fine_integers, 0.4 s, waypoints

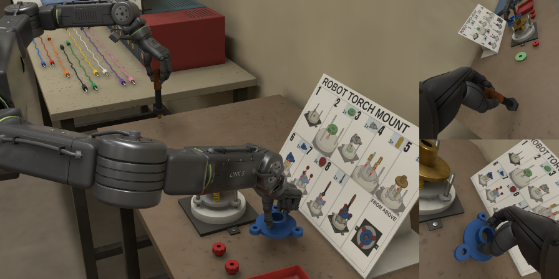R 609 -209 68, 0 0 -100, 79 61 0, 34, tips 12 14 105, 20 61 105, 5 61 105, -9 36 47, -18 35 43. L 464 360 190, 0 0 -100, -76 65 0, 15, tips 13 -24 105, 18 -53 106, 3 -50 105, -10 -45 102, -23 -46 92. Base. Camera 260 -1041 715, 22 86 -46, 97 -25 -2
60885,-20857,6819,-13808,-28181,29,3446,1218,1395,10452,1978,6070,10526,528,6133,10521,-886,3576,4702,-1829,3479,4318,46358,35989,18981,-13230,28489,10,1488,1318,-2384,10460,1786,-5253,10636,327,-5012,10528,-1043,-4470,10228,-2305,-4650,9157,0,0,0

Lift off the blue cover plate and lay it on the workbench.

61423,-21918,3650,-13870,-28215,31,1987,1377,3788,9855,1842,4903,10243,501,4947,10145,-904,3598,4669,-1772,3397,4385,46336,35992,19043,-13229,28490,11,1,1541,-3793,10055,1725,-3876,10147,401,-4900,10520,-1044,-4464,10229,-2298,-4646,9158,-8,2,-1
